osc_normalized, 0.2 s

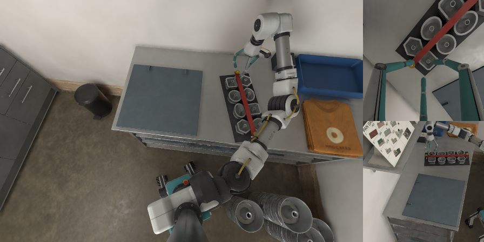R 553 -597 153, 1 -1 -100, 5 100 -1, 60, tips 0 -36 199, 32 18 199, -31 18 199. Base. Camera 118 -34 913, 33 -13 -93, -38 -92 0

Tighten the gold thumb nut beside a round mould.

[-0.159, 0.124, 0.081, 0.000, 0.000, 0.000, 0.32, 0.000, 0.000, 0.000, 0.000, 0.000, 0.000, 0.000, 0.000, 0.000, 0.000, 0.000, 0.000]
